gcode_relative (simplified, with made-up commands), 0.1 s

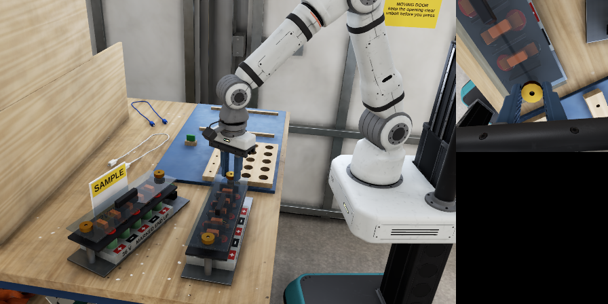R 502 140 112, 0 0 -100, 81 -59 0, 27. Camera 550 1066 667, -4 -88 -47, -100 3 2

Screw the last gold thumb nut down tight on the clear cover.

G91 G1 X-0.3 Y-0.4 Z0.0 A0.0 B0.0 C-6.2 S0.1
